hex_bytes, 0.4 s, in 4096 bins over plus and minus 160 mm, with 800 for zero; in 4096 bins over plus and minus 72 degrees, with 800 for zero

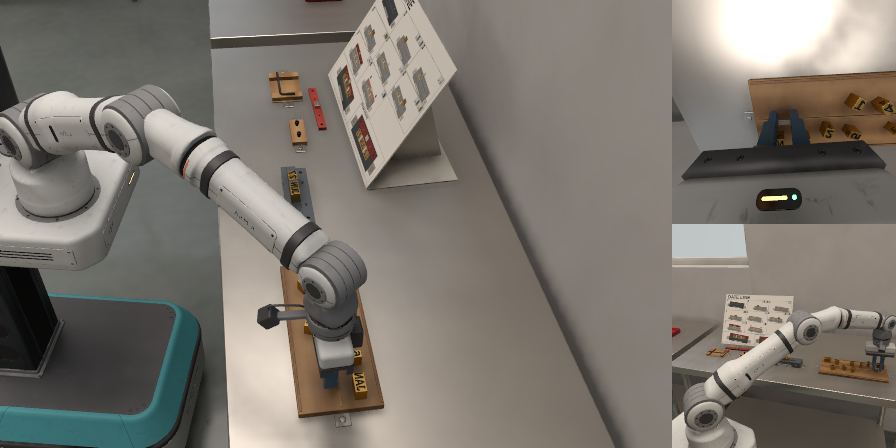R 15 917 619, 0 100 0, -18 0 98, 17. Base. Camera 955, 2 70 72, 100 -3 0

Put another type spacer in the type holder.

7FB8526A38018007CEFF3800800800
